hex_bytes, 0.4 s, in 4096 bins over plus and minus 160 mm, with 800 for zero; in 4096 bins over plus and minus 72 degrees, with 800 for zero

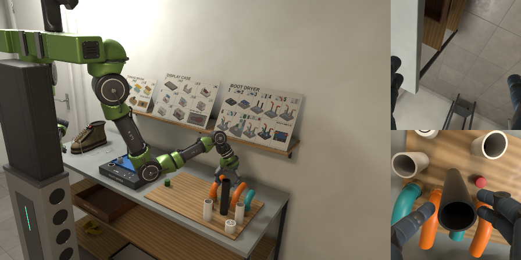R 176 714 1197, -4 100 1, -97 -5 23, 51, tips 0 -35 145, 12 34 146, -12 34 146. L -808 772 1514, -21 90 38, -35 29 -89, 126, tips 0 75 145, 12 -74 147, -12 -74 147. Base. Camera 1700, 1 35 94, 100 -4 0

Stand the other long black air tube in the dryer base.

800800800800800800AAC80083D8068007BC7FF8007C7800800800800800800800000800800800800800800800800800800800800
